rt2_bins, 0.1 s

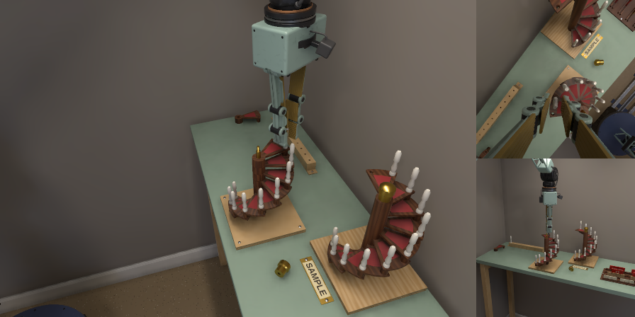R 935 -61 236, 0 0 -100, -87 -50 0, 26. Base. Camera 697 -617 652, 17 76 -63, 96 -27 -7

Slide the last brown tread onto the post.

0 128 128 132 128 128 128 217 128 128 128
